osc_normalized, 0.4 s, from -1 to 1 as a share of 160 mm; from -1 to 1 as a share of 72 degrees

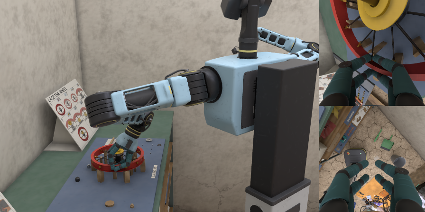R 332 -340 333, 0 0 -100, 1 -100 0, 13, tips 19 -14 131, 19 15 131, -19 15 131, -19 -14 131. L 353 371 87, 11 54 -84, -41 -74 -53, 0, tips 18 8 130, 19 -8 130, -19 -5 129, -19 6 129. Base. Camera -688 904 683, 77 -56 -30, -59 -81 -2

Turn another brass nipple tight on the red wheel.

[0.000, 0.000, 0.000, 0.000, 0.000, 0.000, 0.77, 0.000, 0.000, 0.000, 0.000, 0.000, 0.000, 0.000, 0.000, 0.000, 0.000, 0.000, 0.000, 0.000, 0.000, 0.000, 0.000, 0.000, 0.000, 0.93, -0.001, 0.042, 0.010, 0.000, -0.078, 0.033, 0.000, -0.054, 0.022, 0.000, 0.057, 0.023, 0.000, 0.000, 0.000]
